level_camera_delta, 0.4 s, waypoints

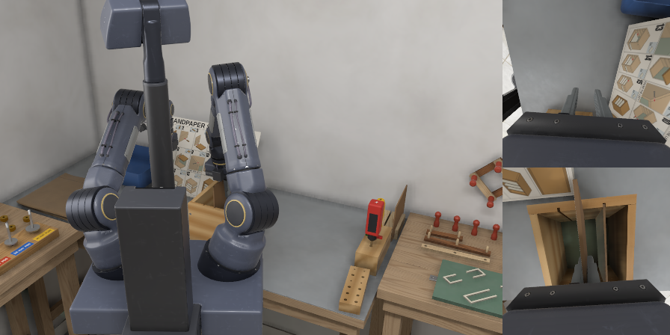R -86 852 1574, 7 99 13, 90 0 -43, 4. L -312 843 1753, 0 100 -1, 42 1 91, 30. Base. Camera 1019, 0 43 90, 100 0 0

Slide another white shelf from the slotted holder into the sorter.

R500563498499500500496 L500500500 B500500500
